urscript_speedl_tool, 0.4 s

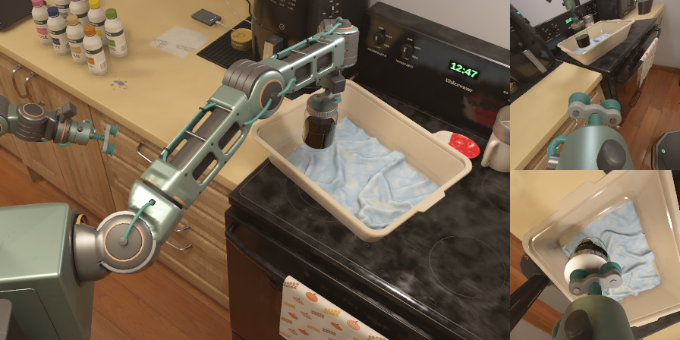R 180 926 1113, -1 100 1, 92 0 40, 0. L -328 957 1004, 89 43 14, -9 48 -87, 40. Camera 1127, 0 73 69, 100 0 0

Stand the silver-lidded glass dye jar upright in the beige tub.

speedl(in_tool([-0.003, -0.001, 0.132, -0.02, -0.01, 0.00]), a=5) # right
rq_move(255) # right
speedl(in_tool([-0.041, 0.003, 0.067, 0.50, 0.27, -0.44]), a=5) # left
rq_move(0) # left
